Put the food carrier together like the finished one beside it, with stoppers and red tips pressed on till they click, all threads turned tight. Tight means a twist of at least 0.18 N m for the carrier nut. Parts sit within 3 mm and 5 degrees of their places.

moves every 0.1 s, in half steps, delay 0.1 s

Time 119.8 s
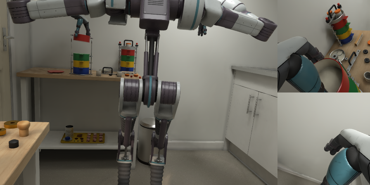C512 R622467710500600501500499600119t521486652i530630654m506630655e682464599 L394489685504600502454503411115t521511653i530376655m506375655e345468559

hold
hold
L498498498502500498500
L498496498503502495500
L499496496503504495500
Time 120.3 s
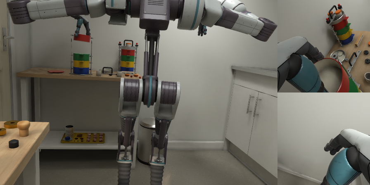C512 R622467710500600501500499600119t521486652i530630654m506630655e682464599 L393488685504600503454505411116t521511653i530375655m506374655e345468559

L497496495503504495500
L499498496503504495500
L498498498505504495500
L498496498505504495500
L497496497503504495500
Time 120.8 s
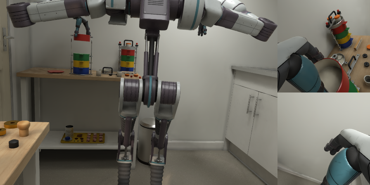C512 R622467710500600501500499600119t521486652i530630654m506630655e682464599 L393488684509599507451510413116t521511653i530375655m506374655e346472557

L498498498
hold
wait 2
L500502500
L500506498
L500510498
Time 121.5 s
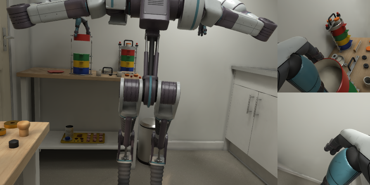C512 R622467710500600501500499600119t521486652i530630654m506630655e682464599 L393488684511599507450512414116t521511653i530375655m506374655e347474556

L500510500
L500510500
L498510500
L500508498
L500506500
